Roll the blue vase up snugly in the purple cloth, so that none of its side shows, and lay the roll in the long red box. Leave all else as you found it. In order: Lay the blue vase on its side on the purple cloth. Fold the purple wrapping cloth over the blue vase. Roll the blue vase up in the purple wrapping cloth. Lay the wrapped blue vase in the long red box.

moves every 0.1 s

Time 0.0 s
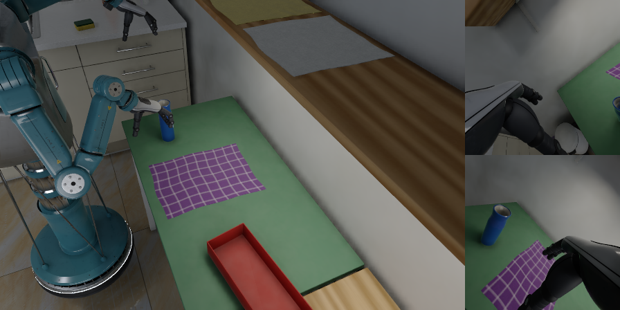C543 R437682486500600500587500550096t515488623i521606624m504606625e391682426 L417640573500600500413500450096t515512623i521394624m504394625e349608615

hold
R500503500 L500503500e502509500
R501510500e504505495 L501509500e506523500
R502519501499500501500e506512494 L501518500e509536499
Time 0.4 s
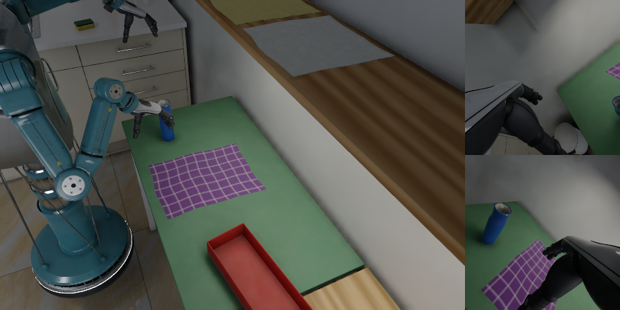C543 R437685486500600500587501550096t515488623i521606624m504606625e392683425 L417642573500600500413500450096t515512623i521394624m504394625e350612615

R502528501499500502500e502519496 L501524500e510542499
R502534501499500502500e497523498 L501528501e509545499
R501531501499500502500e499523499 L500525501e509539499
R502526501499500502500e502522501 L500522500500500501500e509534499
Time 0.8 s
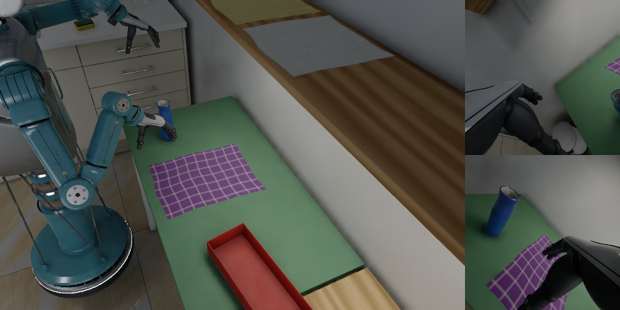C543 R438698486496600498587504550096t515488623i521606624m504606625e392692424 L418654573500600500413500450096t515512623i521394624m504394625e354630615

R502525501e502521501 L500520499e509532499
R502527501499500502500e501522501 L500520500500500500500e509533499
R501526501e502522501 L499520500e509534498
R501522501499500501500e504522502 L499517500e510530498
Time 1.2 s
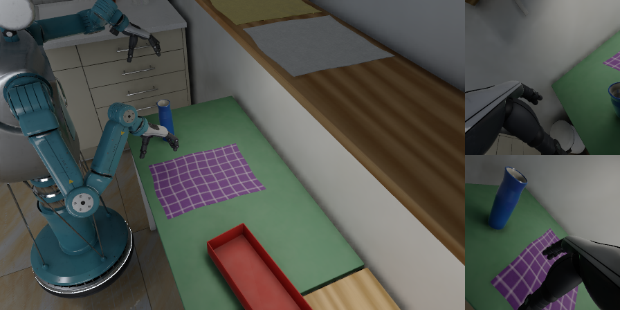C543 R439708487494600497586507550096t515488623i521606624m504606625e392701425 L418661573500600500413499450096t515512623i521394624m504394625e358645614

R501514500499500501500e506517503 L500510499e509519499
Re504508502 L500502499
hold
L499500500
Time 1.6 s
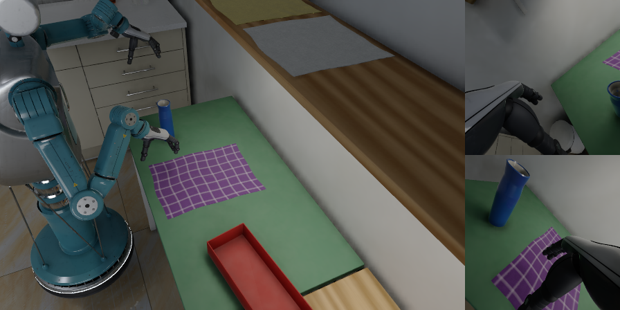C543 R439711486494600496586507550096t515488623i521606624m504606625e394706426 L417663572500600500413500450096t515512623i521394624m504394625e360649614

R499502500
hold
R504498500501499500500t500504501i500496501m500496500 L501503499498500499500t500499500i500501500
R513491500502497498500t500510501i500490501m500490500 L502508498494501496500t500493502i500504501m500502500e491506508
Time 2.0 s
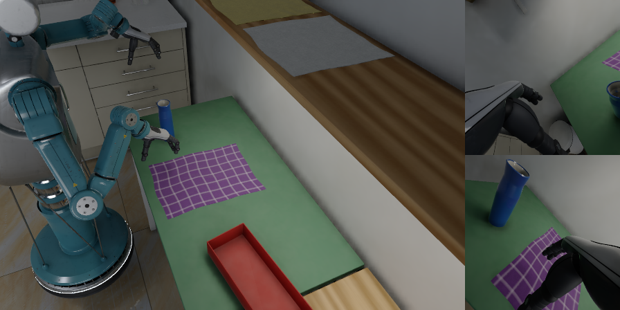C543 R440711486494600497586507551096t515490624i521603625m504604625e394706426 L418664572501600497413500451096t515511623i521395625m504394625e360650614

R522485500502494497500t500510501i500488501m500488500 L503515498489501494500t500499500i500503501m500501500e484514511
R529480501503492496500t500512500i500488500m500488500 L504520498485501493500t500499500i500501500m500503500
R530479500503492495500t500511500i500490500m500489500 L505521497483501492500m500502500
R524483500503493496500t500507500i500497500m500498500 L505522496483502492500
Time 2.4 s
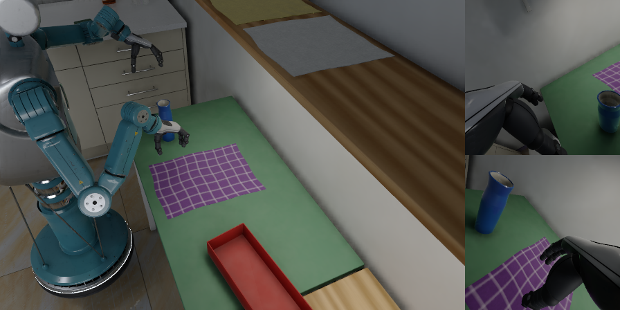C543 R451704487499600500581501559071t515503624i521589626m504590625e402702426 L420671570510597479412498452096t515509624i521398625m504396625e352659619

R516488500502496497500t500502500m500499500 L505523496483502491500i500499500
R508494500t500502500i500499500m500499500 L505523497483501491500
Rt500512500i500492500m500494500 L505523497482501491500
R500500500500500500500t500502500i500497500m500497500 L505523496482502491500
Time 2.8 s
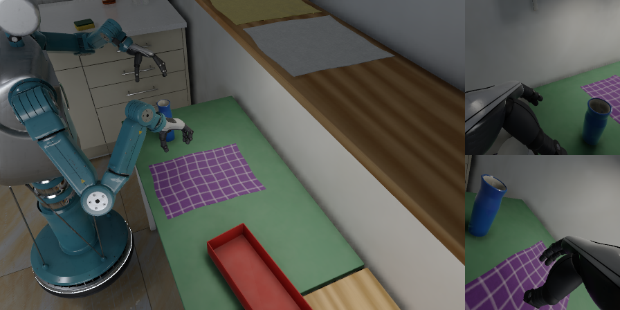C543 R455701487502600502578497562059t515512625i521584626m504586625e405700426 L423682568522585452411498455096t515509624i521397625m504397625e340672620

Rt500499500m500498500 L505524496483502492500
L505524496483501492500
L505524495483501491500
L506524496483501491500
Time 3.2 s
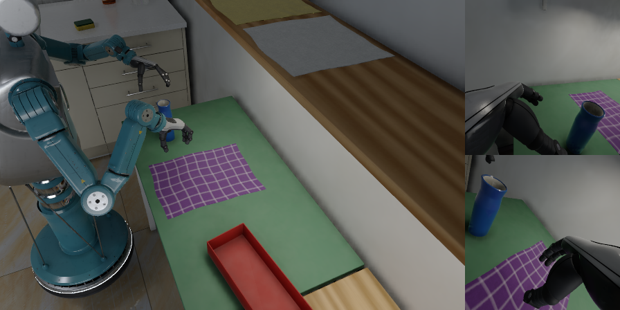C543 R455701487502600502578498562062t515508624i521585626m504586625e405700426 L425691565530567432409498458096t515509624i521397625m504397625e328684618

L506524495483502491500
L506525493482502492500
L507527490482501492500
L509530483483501491500e495516486
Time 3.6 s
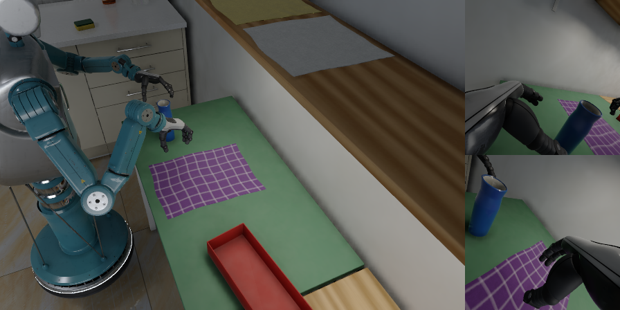C543 R455701487502600502578498562062t515508624i521585626m504586625e405700426 L428701561535543417408499461096t515509624i521397625m504397625e321692613

L509530480484501492500e502512488
L508525481487501494500e506508491
L506518487492500495500e507503495
L503508494496500497500e505500498
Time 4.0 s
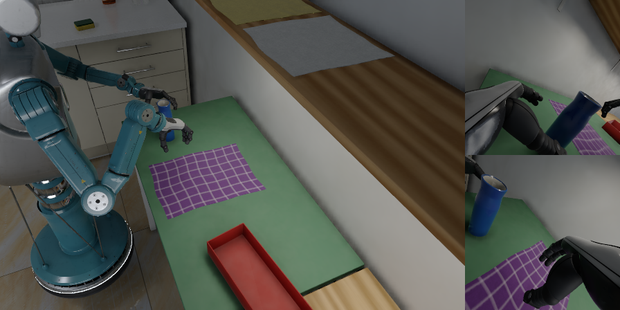C543 R455701487502600502578498562062t515508624i521585626m504586625e405700426 L432710553537526411408501462096t515509624i521397625m504397625e323695609

L501502499
hold
hold
L503503491t500493501i500506501m500505500
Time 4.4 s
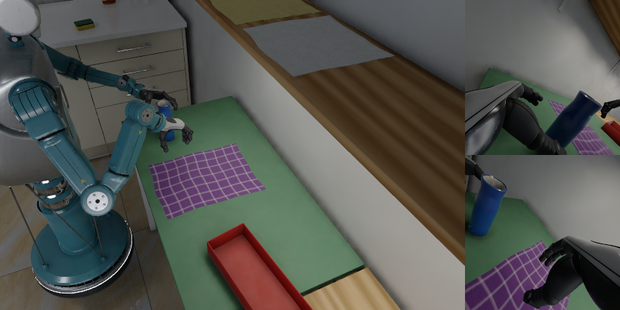C543 R455701487502600502578498562062t515508624i521585626m504586625e405700426 L432710553537525411408501462096t515509624i521397625m504397625e323695609

L507506481500500501500t500492501
L509507477i500505500m500505500
L509507478t500495500i500503499m500505500
L508507479t500496500i500503500m500505500
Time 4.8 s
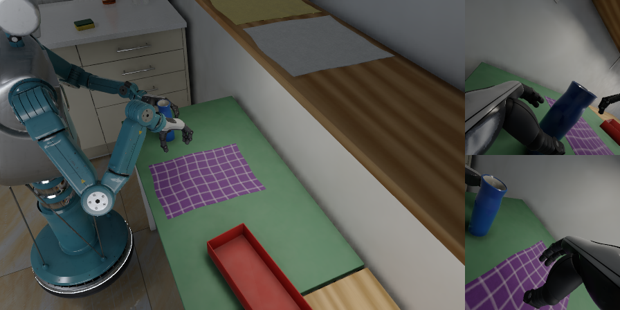C543 R455701487502600502578498562062t515508624i521585626m504586625e405700426 L435713543537526411407500462081t516500625i521405625m504404625e326701601

L507506480t500496500i500504500m500505500
L507506482t500496500i500505500m500505500
L507505484t500496500m500505500
L504502491t500496500i500504500m500505500
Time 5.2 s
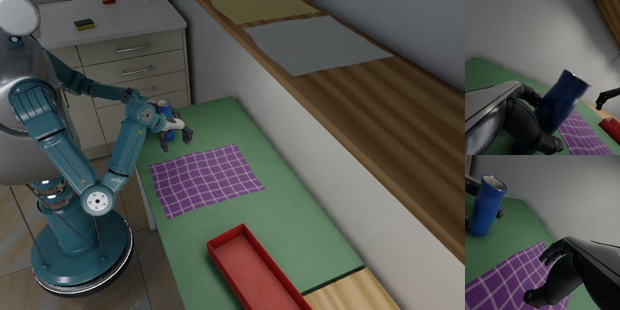C543 R455701487502600502578498562062t515508624i521585626m504586625e405700426 L438716536537526411407500462071t516495625i521410625m504410625e330704594

L501500497t500496500i500505500m500505500
Lt500496500i500505500m500505500
Lt500496500i500505500m500505500
Lt500496500i500505500m500505500
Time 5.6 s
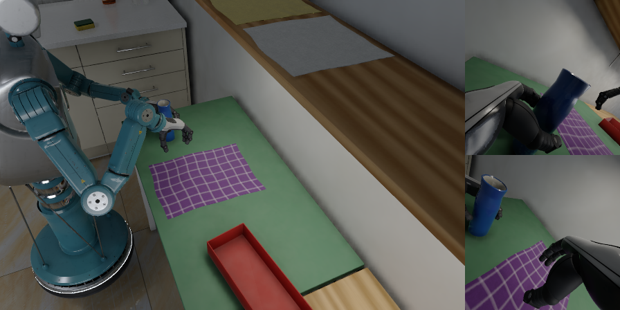C543 R455701487502600502578498562062t515508624i521585626m504586625e405700426 L438716536537526411408500462061t516491625i521415625m504415625e330705593

Lt500496500i500505500m500505500
Lt500496500i500505500m500505500
Lt500496500i500505500m500505500
Lt500496500i500505500m499500500
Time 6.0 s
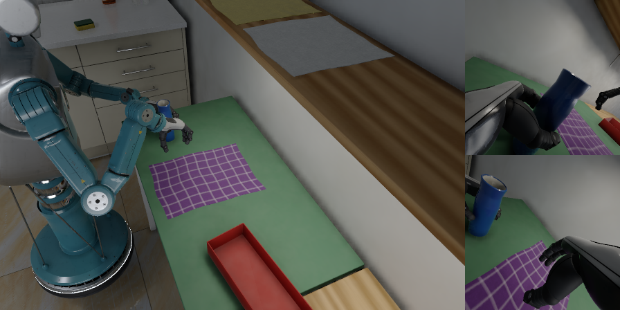C543 R455701487502600502578498562062t515508624i521585626m504586625e405700426 L438715536537526411408500462050t516486625i521422625m504421625e330705593

Lt500496500i500505500m500499500
Lt499500500i500501500m500501500
Lt500489498i500508499m500506499
Lt501477495i500515497m500510498
Lt502469492i500520495m500511497
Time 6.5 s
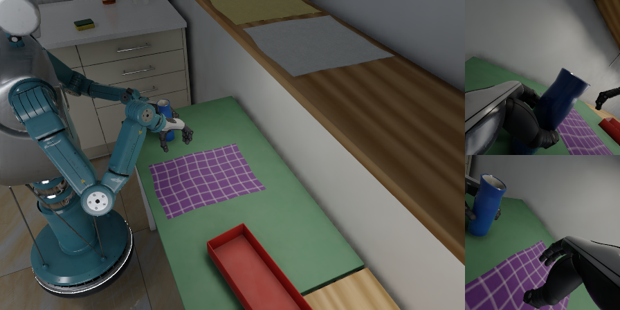C543 R455701487502600502578498562062t515508624i521585626m504586625e405700426 L438715536537526411408500462046t515484624i521424625m504421625e330705593

hold
Lt502469492i499521495m500513497
hold
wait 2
L500490500
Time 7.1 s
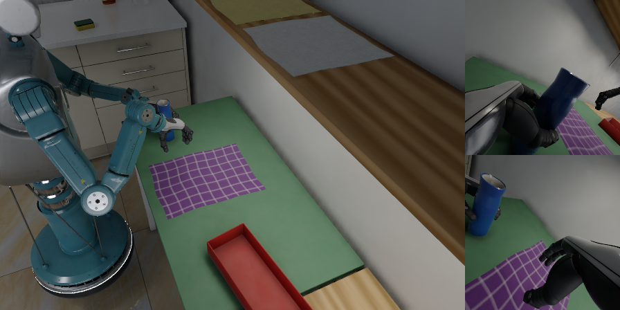C543 R455701487502600502578498562062t515508624i521585626m504586625e405700426 L438715536537526411408500462044t515483624i521425625m504422625e330705593

L499480500
R500500500 L500474500
L500477501
L500486501
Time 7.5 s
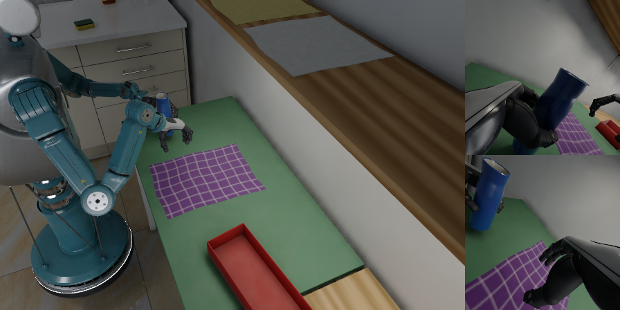C543 R455701487502600502578498562062t515508624i521585626m504586625e405700426 L438707536537526411408500462044t515483624i521425625m504422625e329706591

L500495500
hold
hold
hold
B500493498
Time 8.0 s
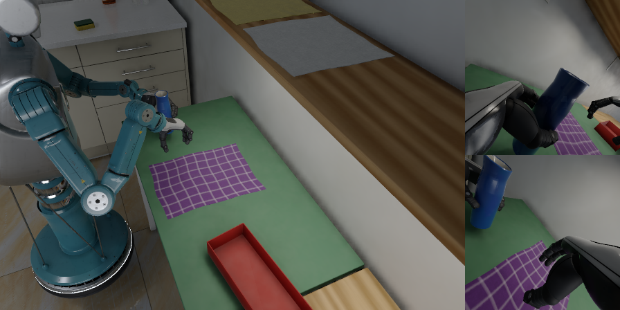C543 R455701487502600502578498562062t515508624i521585626m504586625e405700426 L438706536537526411408500462044t515483624i521425625m504422625e330706591

B500482495
B501469491
L501500497501500500500 B501457488
B501448485
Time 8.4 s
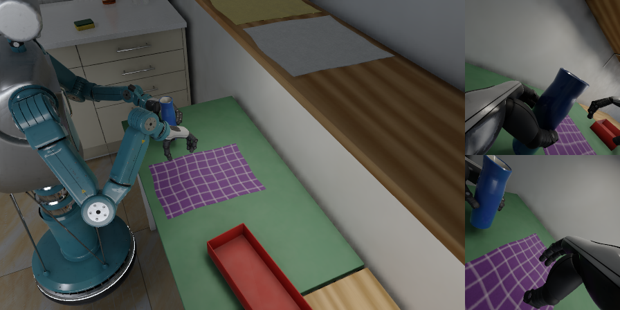C543 R460701476502600502580498560062t515508624i521585626m504586625e410700413 L444706526535526410407500464044t515483624i521425625m504422625e338706580

B501442483
Lt504469492 B500439482
B500438482
B501441483
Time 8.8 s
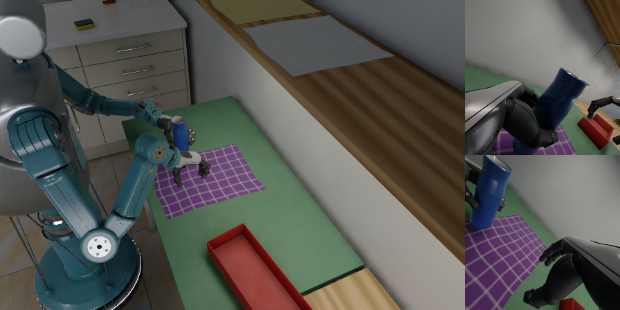C543 R473701442502600502583498556062t515508624i521585626m504586625e418700385 L460706492530526408405500469044t515483624i521425625m504422625e356706556

L500499501 B501446485
B501454487
B500463489
B500475492
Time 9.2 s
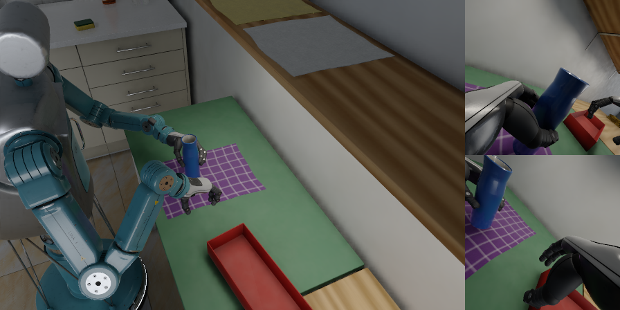C543 R481701419502600502585498552062t515508624i521585626m504586625e424700363 L470706470526526407404500473044t515483624i521425625m504423625e369706536

B500487496
hold
hold
hold
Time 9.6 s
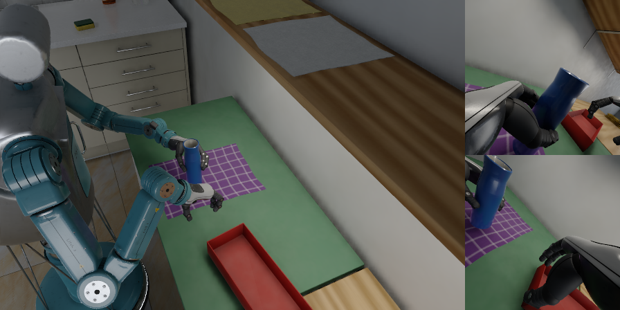C543 R482701414502600502586498551062t515508624i521585626m504586625e425700359 L472706465525526407403500474044t515483624i521425625m504423625e371706533

hold
hold
hold
L500499500501500500500
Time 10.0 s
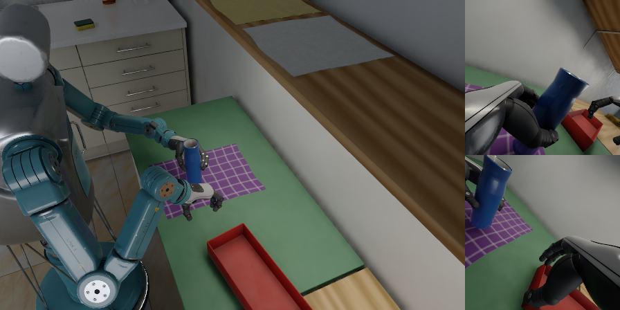C543 R482701414502600502586498551062t515508624i521585626m504586625e425700359 L472706465525526407403500474044t515483624i521425625m504423625e371706533

L500499502505500502500
L500499505510499504500
L500499507514499505500
L500499508517499505500
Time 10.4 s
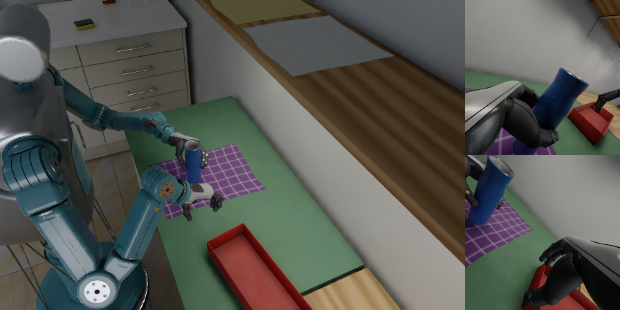C543 R482701414502600502586498551062t515508624i521585626m504586625e425700359 L472706467524542413404499473044t515483624i521425625m504423625e372705533

L501498508518499506500
L501498507518499506500
L500499507518499506500
L500499507518498506500
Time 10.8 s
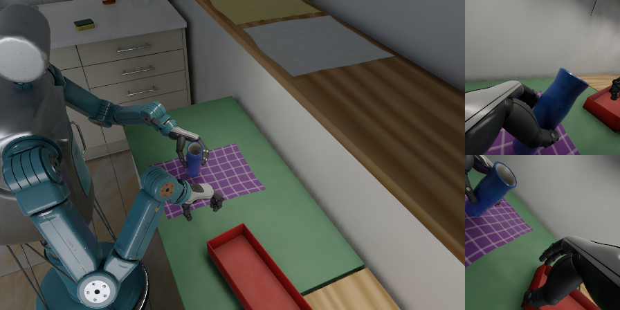C543 R482701414502600502586498551062t515508624i521585626m504586625e425700359 L472707471521566428404498471044t516483624i521425625m504423625e379702534

L501499507518498506500
L501499507517499506500
L501499507517499506500
L501501506518499506500
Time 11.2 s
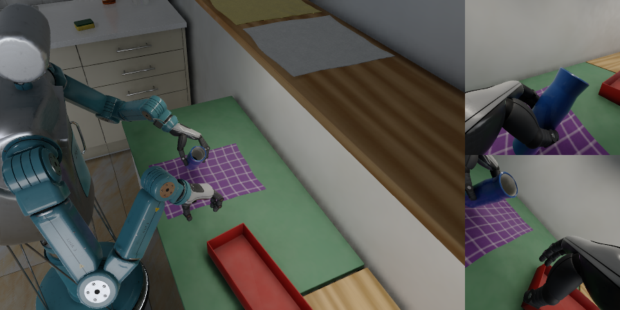C543 R482701414502600501586498551062t515508624i521585626m504586625e425700359 L472708474515584447405497468044t516483624i521425625m504423625e387697533

L501503505518499506500
L501505504518499506500
L501508503518499506500
L500510501517499506500
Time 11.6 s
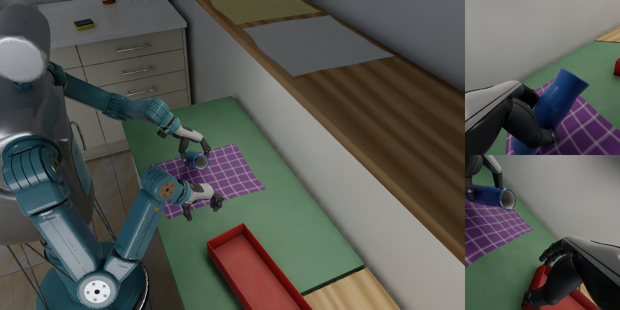C543 R482701414502600501586498551062t515508624i521585626m504586625e425700359 L472711477508596472406497465044t516483624i521425625m504423625e395692530

L500511501517499506500e517488489
L501511501518498506500e518487488
L501512501518498506500
L501512501517499506500
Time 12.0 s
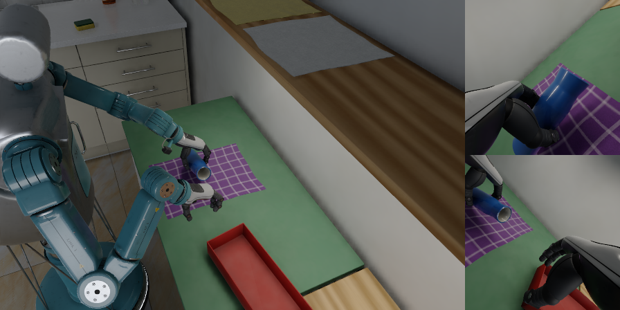C543 R482701414502600501586498551062t515508624i521585626m504586625e425700359 L472717479499600497407498462044t516483624i521425625m504423625e402688525

L501512500517499506500
L501512500518499506500e515486483
L501513500516499506500e516483486
L501513501513499505500e513484488
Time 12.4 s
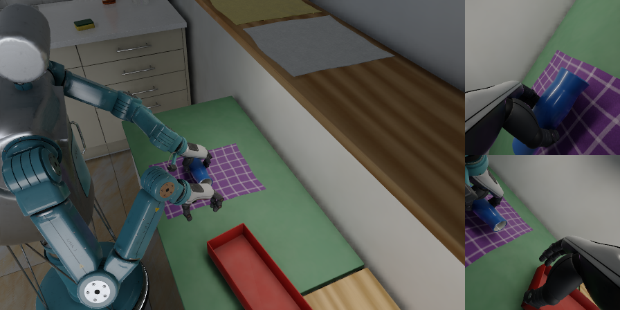C543 R482701413502600501586498551062t515508624i521585626m504586625e425700359 L472723480490597522408499461044t517483624i521425625m504423625e408682518

L500514501508499503500e509489493
L500514500504500501500e505492498
L500514500e504494501
L500513500e503495501
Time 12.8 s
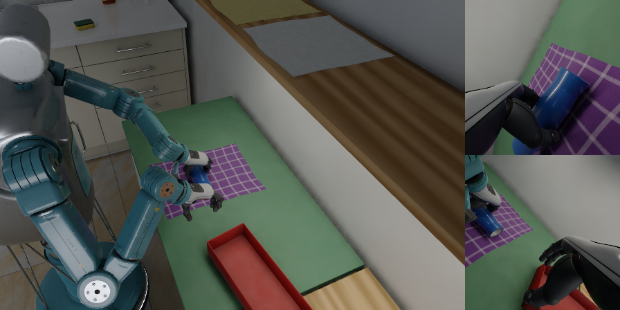C543 R482701414502600501586498551062t515508624i521585626m504586625e425700359 L472729480488595528408500460044t517483624i521425625m504423625e411678516

L500507500t501469491m501512497e502497501
L500502500e500499501
hold
hold
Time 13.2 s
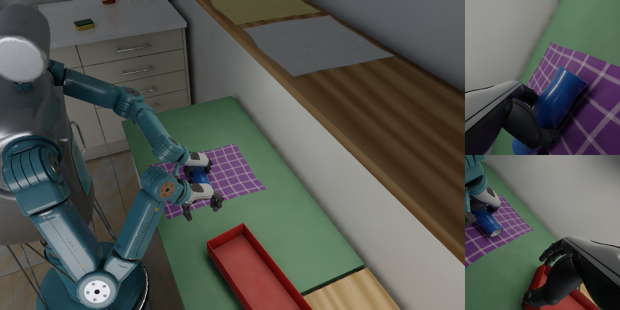C543 R482701414502600502586498551062t515508624i521585626m504586625e425700359 L472730480488596527408500460043t516482624i521426625m504423625e411678516

Lt500485497i499510498m500506498
L500500500t500501500i500501500m500501500
Li500499500m500499500
L500499500t500501500i500498500m500498500
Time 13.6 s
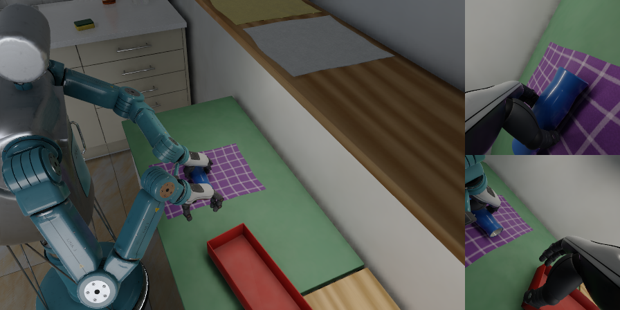C543 R482701414502600502586498551062t515508624i521585626m504586625e425700359 L472730480488596527408500461047t516485624i521424625m504421625e411678516

Lt500501500i500498500m500498500
Lt500502500i500498500m500497500
L500498500t500509500i500492500m500492500
L500496500t499508500i500492500m500493500
L500486500t499505500m500496500e506487505
